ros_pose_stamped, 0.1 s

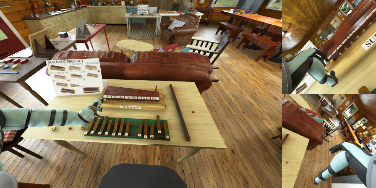R 450 -453 1309, 0 0 -100, 88 -48 0, 81, tips 13 -10 103, 18 89 104, 3 90 105. L 515 307 880, 45 1 -89, -89 -1 -45, 22, tips 13 -15 90, 13 -63 92, 5 -36 62. Base. Camera 103 5 1450, 69 4 -73, 6 -100 0
right_pose: {position: {x: 0.4501, y: -0.4532, z: 1.3090}, orientation: {x: -0.860, y: -0.510, z: -0.001, w: 0.001}}
right_gripper: {position: 0.0806}
right_thumb: {thumb_x: 0.0126, thumb_y: -0.0103, thumb_z: 0.1033}
right_index: {index_x: 0.0178, index_y: 0.0890, index_z: 0.1043}
right_middle: {middle_x: 0.0034, middle_y: 0.0896, middle_z: 0.1053}
left_pose: {position: {x: 0.5146, y: 0.3071, z: 0.8800}, orientation: {x: -0.694, y: 0.683, z: -0.161, w: 0.164}}
left_gripper: {position: 0.0222}
left_thumb: {thumb_x: 0.0133, thumb_y: -0.0151, thumb_z: 0.0902}
left_index: {index_x: 0.0134, index_y: -0.0633, index_z: 0.0917}
left_middle: {middle_x: 0.0051, middle_y: -0.0365, middle_z: 0.0619}
base: {forward: 0.0000, left: 0.0000, turn_left: 0.000}

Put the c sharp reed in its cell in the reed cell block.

right_pose: {position: {x: 0.4506, y: -0.4531, z: 1.3090}, orientation: {x: -0.860, y: -0.510, z: -0.001, w: 0.001}}
left_pose: {position: {x: 0.4657, y: 0.2982, z: 0.8753}, orientation: {x: -0.706, y: 0.682, z: -0.134, w: 0.137}}
left_gripper: {position: 0.0174}
left_thumb: {thumb_x: 0.0142, thumb_y: -0.0178, thumb_z: 0.0902}
left_index: {index_x: 0.0144, index_y: -0.0583, index_z: 0.0918}
left_middle: {middle_x: 0.0051, middle_y: -0.0365, middle_z: 0.0620}
base: {forward: -0.0001, left: -0.0002, turn_left: 0.000}
